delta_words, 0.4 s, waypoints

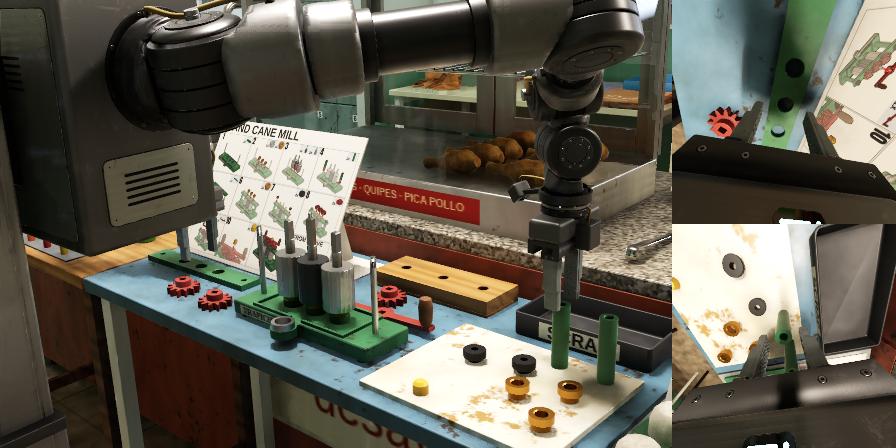R 292 439 1033, 0 100 0, 69 0 72, 42. L -297 510 1510, 0 100 0, 68 0 74, 57. Base. Camera 557, -1 30 95, 100 5 0

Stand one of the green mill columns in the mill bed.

R down 25 tipaway 0 close 9 L right 0 B500500500
